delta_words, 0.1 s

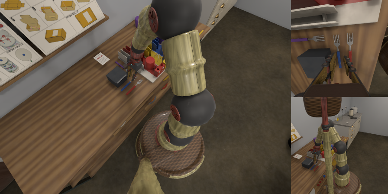R -104 757 491, -24 97 -10, 73 11 -68, 26. Base. Camera 838, 0 92 40, 100 0 0

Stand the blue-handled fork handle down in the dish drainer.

R left 18 down 21 away 1 tipaway 2 ccw 3 tipright 3 B500500500
